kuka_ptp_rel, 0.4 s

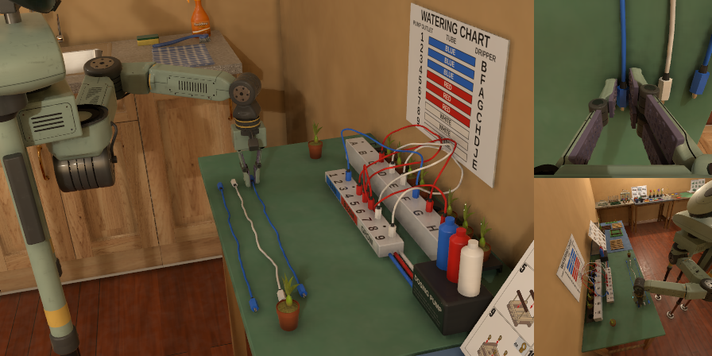R joints -77 102 91 115 81 85 65, 647 150 18, 0 3 -100, -97 23 0, 13. Torso joints 602. Base. Camera 133 -1215 720, 34 83 -44, 91 -41 -6

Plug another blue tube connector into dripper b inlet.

PTP_REL {A1 -2.93, A2 -2.92, A3 -3.93, A4 -3.57, A5 -7.95, A6 1.47, A7 7.38}
GRIP(0.0)
